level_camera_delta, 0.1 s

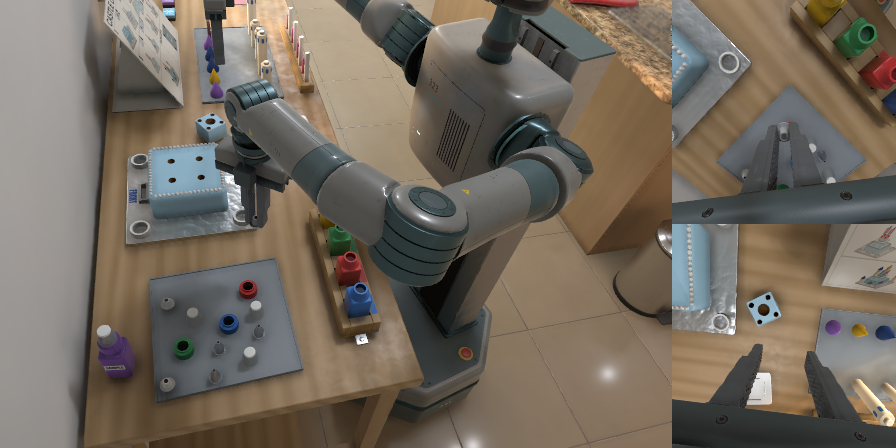R -231 699 1149, 0 100 0, -20 0 98, 56. L -88 737 643, -1 100 0, 93 1 -38, 14. Base. Camera 1767, 7 75 65, 100 -9 0

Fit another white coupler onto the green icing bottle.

R500500500500500500500 L568495521500488498486 B500500500
